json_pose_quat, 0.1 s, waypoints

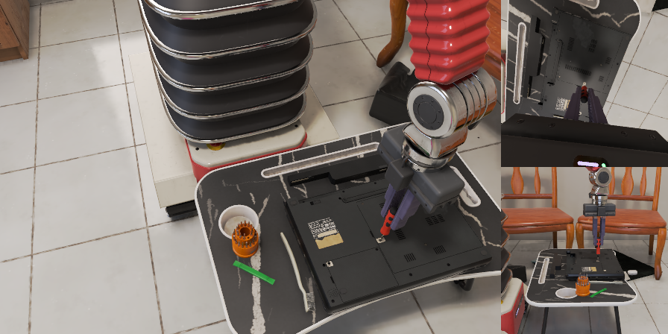R 624 152 377, 0 0 -100, 99 14 0, 16. Camera 922 -190 1023, -58 17 -79, 29 96 -1
{"arm": {"position": [0.624, 0.152, 0.377], "rotation": [0.001, 0.656, 0.755, 0.001], "gripper": 0.016}}

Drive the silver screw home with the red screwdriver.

{"arm": {"position": [0.625, 0.152, 0.373], "rotation": [0.001, 0.861, 0.509, 0.002], "gripper": 0.007}}
